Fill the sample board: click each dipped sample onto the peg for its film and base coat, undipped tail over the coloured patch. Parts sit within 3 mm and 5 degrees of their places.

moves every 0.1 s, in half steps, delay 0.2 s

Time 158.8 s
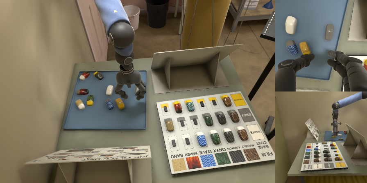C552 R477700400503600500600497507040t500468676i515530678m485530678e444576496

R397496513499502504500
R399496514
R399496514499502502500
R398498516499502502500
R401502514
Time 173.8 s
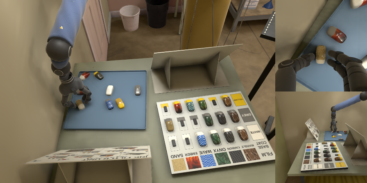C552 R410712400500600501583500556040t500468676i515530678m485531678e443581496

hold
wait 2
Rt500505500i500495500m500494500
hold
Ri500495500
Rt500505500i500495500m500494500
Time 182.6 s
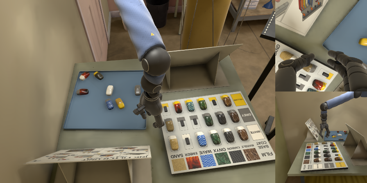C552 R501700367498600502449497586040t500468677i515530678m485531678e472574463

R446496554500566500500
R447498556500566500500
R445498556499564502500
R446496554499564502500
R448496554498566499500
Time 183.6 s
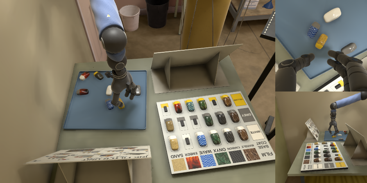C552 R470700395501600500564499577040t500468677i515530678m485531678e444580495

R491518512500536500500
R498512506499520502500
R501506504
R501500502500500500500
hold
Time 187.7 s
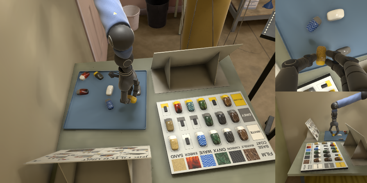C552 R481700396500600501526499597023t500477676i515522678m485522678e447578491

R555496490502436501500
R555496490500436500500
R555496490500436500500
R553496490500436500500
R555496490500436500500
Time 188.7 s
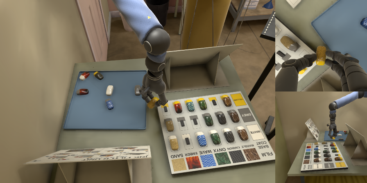C552 R507700390497600503422496563023t500477676i515522678m485522678e459574475

R544502491500436500500
R536504495500438500500
R523506498499450502500e517492484
R513504499499464502500
R506502502500480500500
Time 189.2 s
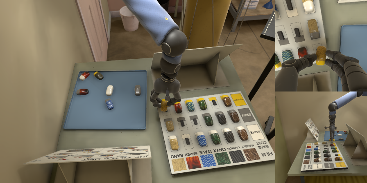C552 R520701387496600501400496507023t500477676i515522678m485522678e466571468

R503502505
hold
hold
hold
R501510502
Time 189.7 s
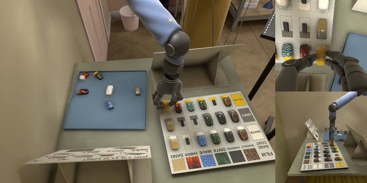C552 R521702387495600500401495489023t500477676i515522678m485522678e468570467

R499522502500498500500
R499524504
R501518502
R501516502
R501514502
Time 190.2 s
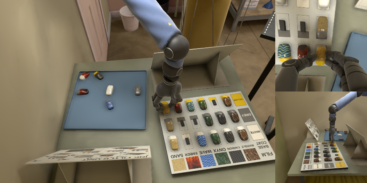C552 R521707387495600500401495488023t500477676i515522678m485522678e468573466

R501516502
R501524502
R499528502
R499528502
R499518502
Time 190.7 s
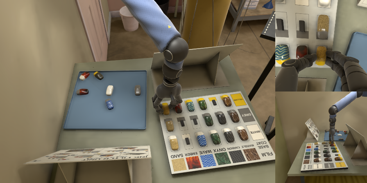C552 R521709387495600499401495488023t500478675i515523678m485523678e469574465

R499506502
R499498502
R499492502
R499490502
hold
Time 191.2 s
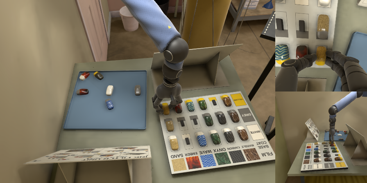C552 R521709387495600500401495488023t500477675i515522677m485522678e469574465

hold
R501494502t500513496i500490497m500489497
R501496502t500500499i500499500m500499500
Rt500499500i500501500m500501500
Rt500498500i500503500m500503500
R502492501t500497500i500504500m500504500
R501482502t500494500i500507499m500507499
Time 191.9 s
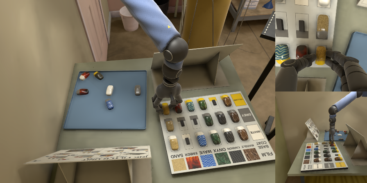C552 R521709387495600500401495488026t500475676i515523678m485523679e468573466

R501466502t500494501i500505500
R499456502500504500500t500497501i500504500
R489462503500524500500e494486507
R475476508500546500500
R460488510500558500500t500499500
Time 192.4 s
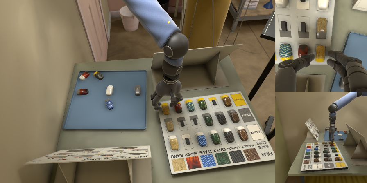C552 R520703387495600500401495489039t500468676i515530678m485530678e467571467

R447492510500564500500t500499500
R441494513500566500500
R438496514500566500500
R438496514498566499500
R438496514498566499500e473510532
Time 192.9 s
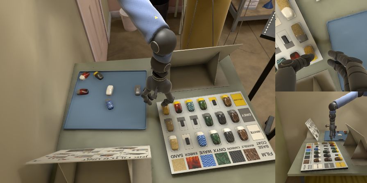C552 R509700389496600502409496541040t500468677i515530678m485531678e460572474

R439496512500566500500
R437496512500566500500
R436498514500566500500
R436496514498564501500
R438496514498566501500
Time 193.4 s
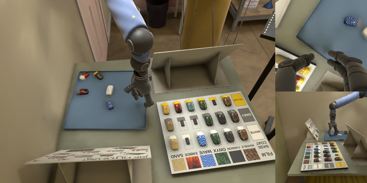C552 R491700392499600503451497587040t500468677i515530678m485531678e452575483

R438496516499566502500
R436496514499566502500
R439496512498566501500e483506524
R438498514498566501500
R439496512498564501500
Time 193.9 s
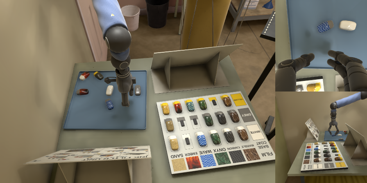C552 R473700396500600502511498599040t500468677i515530678m485531678e446578493

R436500516499566502500
R438504514499566502500
R449510511499566502500
R460516510499564502500
R476516506498552501500
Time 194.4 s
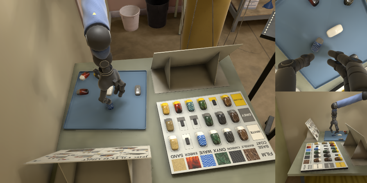C552 R455700399500600501567499574040t500468677i515530678m485531678e441580501

R488516505498536501500e501506496
R499512504499518502500e505506489
R501504502e506510487
R503500503500500500500e505508491
hold
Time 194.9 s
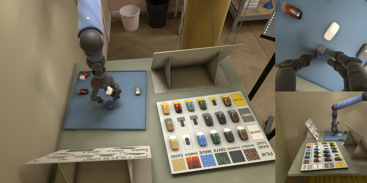C552 R449706400500600500591500540040t500468677i515530678m485531678e440583502

hold
R502496501
R502498501
R503508503500504500500
R505518505500506500500
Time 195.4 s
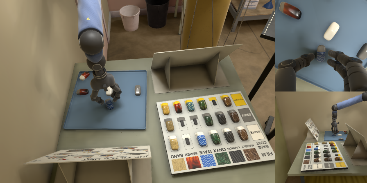C552 R449706400500600500592500540040t500468677i515530678m485531678e440583502

R503522503
R501520502
R501514502
R501508502
hold
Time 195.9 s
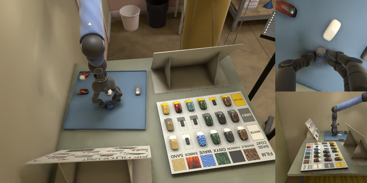C552 R449712400500600501593500538040t500468677i515530678m485531678e441586501

hold
hold
Rt500505500i500495500m500496500
hold
Rt500505500
Rt500505500i500495500m500496500
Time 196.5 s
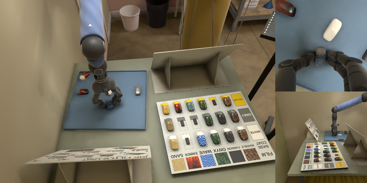C552 R449713400500600500593500538039t500469677i515530678m485530678e441586501

R503496503t500505500i500495500m500496500
Rt500505500
Rt500499500i500501500m500496501
hold
Rt500511496i500492497m500494498
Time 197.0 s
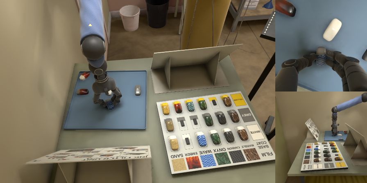C552 R449713400500600500593500538027t500475677i515524678m485524678e441586501

Rt500522492i500484495m500487495
Rt500529487i500478492m500481492
Rt500527488
R501492502m500480492
R501486502
R501474502
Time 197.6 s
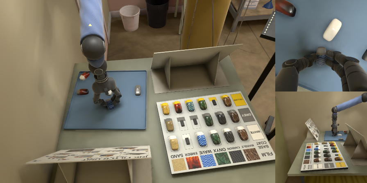C552 R449713400500600500593500538023t500478676i515523678m485523678e441586501

R504460501
R515452498500502500500
R537452494500504500500
R560460485500506500500e514486473
R581472477502506499500
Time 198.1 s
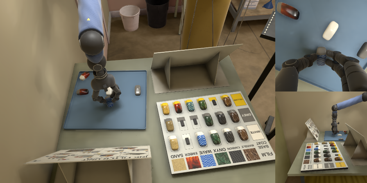C552 R451705400500600500593500537023t500478676i515523678m485523678e440583502

R597482473502506499500
R605490471501508498500
R607496473501508498500e536492444
R605498473501506498500e540486436
R607494471500506500500e544498439
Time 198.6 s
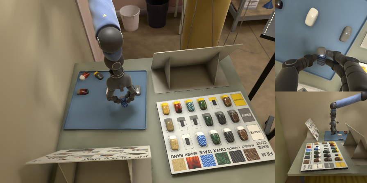C552 R472699393501600500595499531023t500478676i515523678m485523678e445582494

R607496471501508498500e545506442
R608496469501508498500e549506441
R607498471501506498500e555488436
R607498471499506498500e554486440
R607494471499506498500e553498442
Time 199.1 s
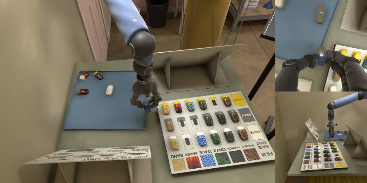C552 R500700385502600501597498525023t500478676i515523678m485523678e457580478

R607496473501506498500t500525489
R607496471501508498500
R607498471499508498500
R605500471499506498500e567512444
R599500473501506498500
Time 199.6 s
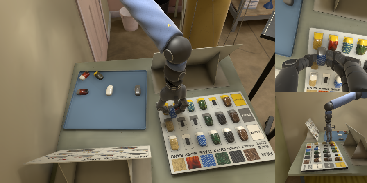C552 R529700376503600501598496519023t500478676i515523678m485523678e472579462

R582504479500506500500
R558508487498506499500
R533504492499506498500
R513502499
R506502502
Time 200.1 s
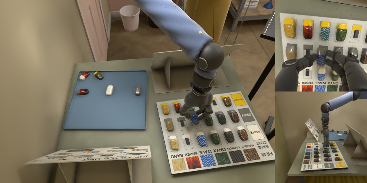C552 R553701369504600501599496513023t500478676i515523678m485523678e487582451

hold
hold
hold
R499508502
R497522503t500525490i500478492m500479491
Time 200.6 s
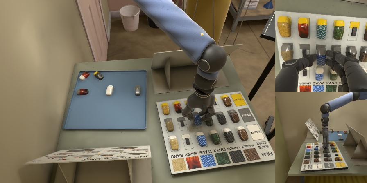C552 R554702368505600501599495511023t500478676i515523678m485523678e488583450

R499524504
R501518502
R503516503
R503516503
R501518502
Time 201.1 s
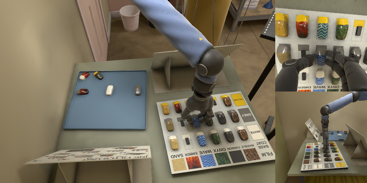C552 R554707368505600501599495511023t500477676i515523678m485523678e489586450

R501526502
R501530502t500526488i500479492m500481493
R501530502
R501520502
R501506502
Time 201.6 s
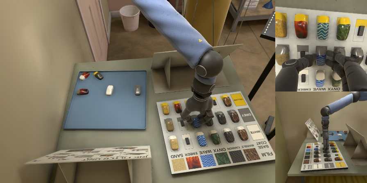C552 R554709369505600501599495511023t500478676i515523677m485523677e490587450

R503498503
R503492503
hold
R504492501
hold
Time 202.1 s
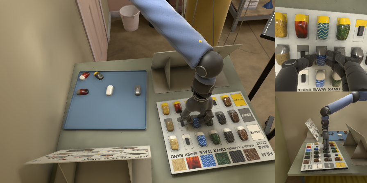C552 R554709369505600501599495511023t500478675i515523677m485523677e489587450

hold
R504494501t500513495i500489497m500490497
R504496501t500501500i500500501m500500501
Rt500499500i500502500m500502500
Rt500498500i500503500m500503500
R502492501t500497499i500504499m500504499
R501484502t500495500i500505500m500505500
R501468502t500494500
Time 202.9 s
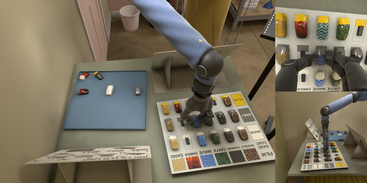C552 R554708369505600501599495511028t500475676i515525678m485525678e489587450

R497456503499502502500t500496501e498478499
R480462511499510502500i500502501e485476508
R460476518500520500500m500501500e470476519
R437488526500526500500i500501500e457478528
R419490532500528500500e444486537
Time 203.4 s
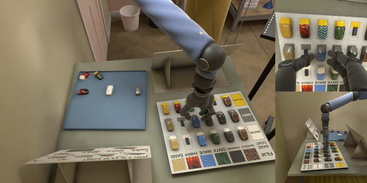C552 R552701369504600500600496508038t500469676i515529678m485529678e486582452

R407492537500528500500
R402496540501528502500
R405496538501528502500
R402498540501530502500
R402496540499528502500e444502553
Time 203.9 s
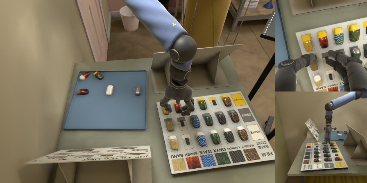C552 R530700377504600499598496482039t500468676i515530678m485530678e470578464

R402496540500528500500e447496558
R402496540500530500500
R403496538501528502500
R403498538501528502500
R403496538501530502500
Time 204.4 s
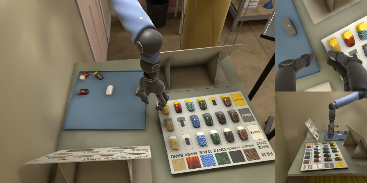C552 R502699388503600498590496456039t500468676i515530678m485530678e454578481

R402496540501530502500
R402496540499528502500e465500551
R400496539499528502500e469496552
R400496539500530500500
R405494538502528501500
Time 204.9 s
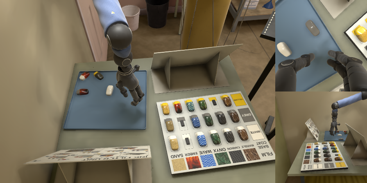C552 R475700398502600499575498433039t500468676i515530678m485530678e443579497

R402498540501528502500
R403496538499528502500
R402496540501530502500
R402496540501530502500e487502532
R403496538499528502500e488496530
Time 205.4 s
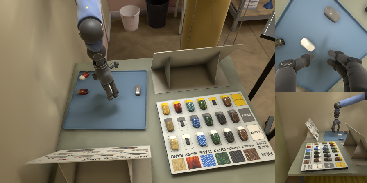C552 R448700408501600499554498416039t500468676i515530678m485530678e435579512

R403498538499528502500
R407502537502528501500
R418510536502530501500
R435516526501528502500
R460518516499522502500
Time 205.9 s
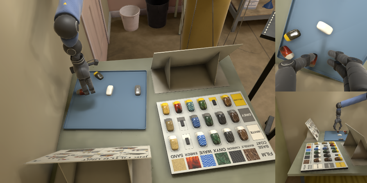C552 R421700418501600500529499404039t500468676i515530678m485530678e432579521

R483516510499516502500
R496510505
R501506502
hold
R503498503500502500500
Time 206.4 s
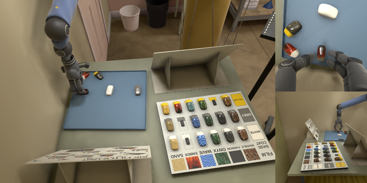C552 R410705422500600500511500401039t500468676i515530678m485530678e431581522

hold
hold
R502508501500504500500
R501520498500508500500
R502524499
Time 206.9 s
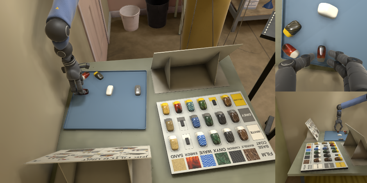C552 R410706422500600500510500401039t500468676i515530678m485530678e431582522

R502520501
R501514504
R501506504
R501500502
hold
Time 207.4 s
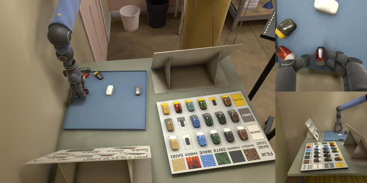C552 R410712421500600500507500400039t500468676i515530678m485530678e432584520

hold
Rt500504500i500496500m500497500
Rt500505500i500495500m500496500
hold
Rt500505500i500495500m500496500
Rt500505500i500495500m500496500
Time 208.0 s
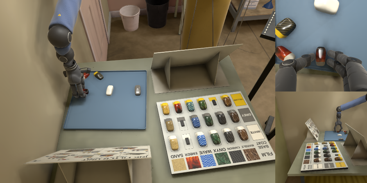C552 R410713421500600500507500400034t500471676i515528678m485528678e432584520

Rt500505500m500496500
Rt500501500i500499500m500501500
Rt500509497i500493498m500494498
Rt500519492i500485495m500486495
Rt500526488i500479492m500479493
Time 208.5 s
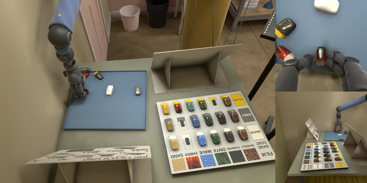C552 R410713421500600500507500400026t500476677i515524678m485525678e432584520

R503494503
R503488503t500525489i500479492m500480493
R503478503
R501466502
R506456500499498502500e501486496
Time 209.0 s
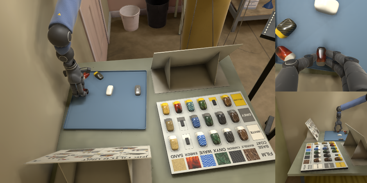C552 R410712421500600500507500400022t500478676i515522678m485523677e432584520

R522452494500488500500
R546454484500478500500
R567466475500472500500
R584476467500468500500
R593488463500468500500
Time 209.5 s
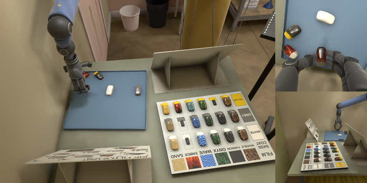C552 R416701419500600499518499402022t500478676i515522678m485523677e431580522

R597494462501470498500e520500456
R599496463499470498500e518498449
R597496462498468499500e521500452
R599496463498468499500e523500446
R599496463501468498500
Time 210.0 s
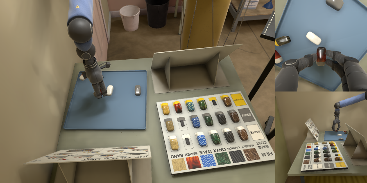C552 R441700408500600499546499411022t500478676i515522678m485523677e435579513

R600496461501468498500
R602498462499468498500
R599496463499468498500
R599496463499468498500
R599496463498470499500e540498438
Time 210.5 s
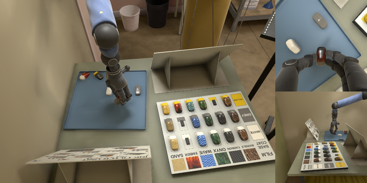C552 R468700397501600499571498429022t500478676i515522678m485523677e442579499

R597496462498470499500e543494435
R600496461499468498500
R600498461501468498500
R598496460501468498500
R599496463498468499500
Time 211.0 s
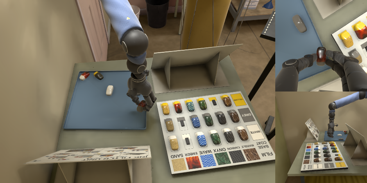C552 R495700386503600499588497453022t500478676i515522678m485523677e452578483

R597496462498468499500e559498437
R597496462499468498500e564494434
R600496461499468498500e569502436
R597500464498470499500e568508440
R583506471498470499500e564510449
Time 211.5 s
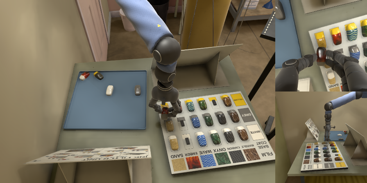C552 R521699374504600500598496482022t500478676i515522678m485523677e468577466

R565506476499470498500e553508458
R542502484499474498500e537504471
R520506495500482500500e521510483
R509500498498492499500
hold
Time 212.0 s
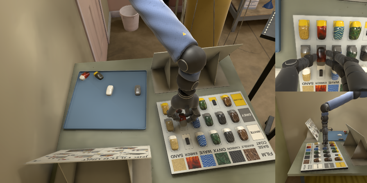C552 R539702367505600501599495510022t500478676i515522678m485523677e483578454

R501494502500500500500
hold
hold
hold
hold
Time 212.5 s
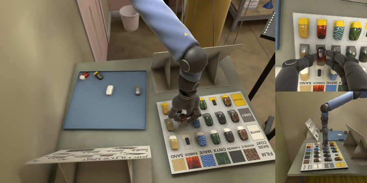C552 R539702367505600501599495511022t500478676i515522678m485523677e483578454

hold
R499498502
hold
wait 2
R501508504
R500520506
